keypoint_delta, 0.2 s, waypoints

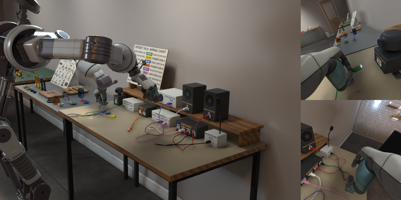R 10 534 1968, 21 97 15, 58 0 -82, 20, tips 24 30 133, 25 86 135, 9 54 93. L -351 748 2668, 13 97 20, 68 6 -73, 0, tips 24 -47 134, 28 -66 136, 9 -56 77. Base. Camera 1571, 0 26 97, 100 0 0

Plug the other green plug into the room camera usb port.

R500500500502500496497500504t500500500i500500500m500500499 L502500502501500497495500503t502486492i503514491m500500500 B500500500
